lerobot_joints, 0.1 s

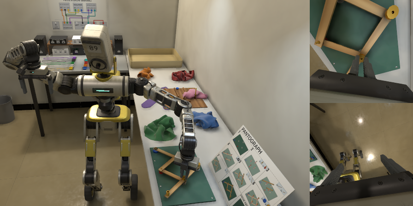R joints 156 50 -115 95 -47 115 -135, 328 -270 421, 0 0 -100, 0 -100 0, 110. L joints 75 54 -73 62 -100 90 -19, 525 433 61, 1 0 -100, 44 90 0, 13. Torso joints 339. Base. Camera 1403 193 999, -86 7 -51, 6 100 5
{"right_j1.pos": 156.2, "right_j2.pos": 50.2, "right_j3.pos": -114.8, "right_j4.pos": 94.8, "right_j5.pos": -46.6, "right_j6.pos": 114.8, "right_j7.pos": -134.9, "right_grip.pos": 100, "left_j1.pos": 75.4, "left_j2.pos": 53.8, "left_j3.pos": -73.4, "left_j4.pos": 62.1, "left_j5.pos": -99.6, "left_j6.pos": 89.6, "left_j7.pos": -19.3, "left_grip.pos": 12, "t1.pos": 338.9, "forward.pos": 0.0, "left.pos": 0.0, "turn_left.pos": 0.0}

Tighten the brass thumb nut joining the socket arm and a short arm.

{"right_j1.pos": 155.9, "right_j2.pos": 49.4, "right_j3.pos": -114.8, "right_j4.pos": 94.0, "right_j5.pos": -46.6, "right_j6.pos": 114.7, "right_j7.pos": -135.0, "right_grip.pos": 100, "left_j1.pos": 74.2, "left_j2.pos": 53.3, "left_j3.pos": -74.8, "left_j4.pos": 60.8, "left_j5.pos": -99.2, "left_j6.pos": 87.6, "left_j7.pos": -50.4, "left_grip.pos": 12, "t1.pos": 337.8, "forward.pos": 0.0, "left.pos": 0.0, "turn_left.pos": 0.0}
